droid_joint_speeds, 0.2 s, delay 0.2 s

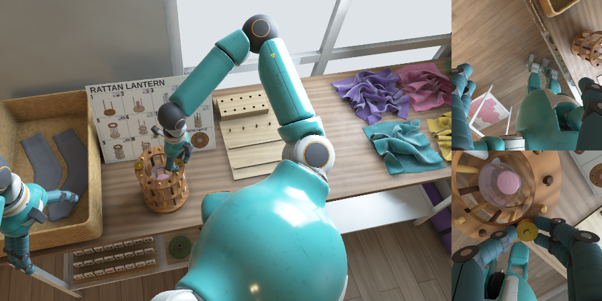R joints 124 56 -104 123 108 -64 163, 360 -98 221, 0 0 -100, 16 -99 0, 19, tips 0 -19 146, 12 17 147, -12 16 146. L joints 128 87 -69 107 -51 115 -15, 327 274 496, 0 -1 -100, 27 -96 1, 126, tips 0 75 145, 12 -74 147, -12 -74 147. Torso joints 471. Base. Camera -57 245 1162, 30 -42 -85, -78 -63 4

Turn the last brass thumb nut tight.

[0.06, 0.02, -0.02, 0.00, 0.05, 0.00, -0.27, 0.96, 0.000, -0.051, 0.015, 0.000, 0.034, 0.010, 0.000, 0.025, 0.008, 0.01, 0.00, 0.01, 0.00, 0.00, 0.01, 0.01, 0.00, 0.000, 0.000, 0.000, 0.000, 0.000, 0.000, 0.000, 0.000, 0.000, -0.002, 0.000, 0.000, 0.00]
